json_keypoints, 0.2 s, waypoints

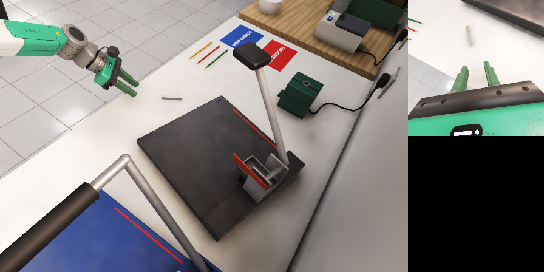R 464 169 41, 43 -59 -68, -81 -58 0, 36. Camera 6 -343 676, 56 27 -79, 57 -81 12
{"arm": {"points": [412.9, 240.0, 122.6, 486.8, 185.1, 40.7, 441.5, 152.6, 40.6]}}

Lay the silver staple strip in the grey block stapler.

{"arm": {"points": [413.0, 239.8, 122.8, 486.9, 185.0, 40.8, 441.6, 152.5, 40.8]}}
